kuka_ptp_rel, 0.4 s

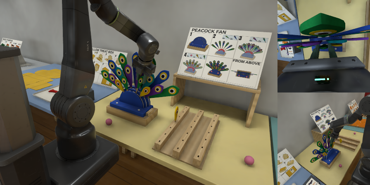R joints 9 16 100 29 50 -21, 478 -37 233, 33 33 -89, 0 -94 -34, 29. Torso joints 418. Base. Camera -319 -504 557, 79 47 -40, 53 -85 3

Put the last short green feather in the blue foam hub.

PTP_REL {A1 -1.21, A2 2.01, A3 1.86, A4 1.49, A5 -3.87, A6 -1.36}
GRIP(26.9)
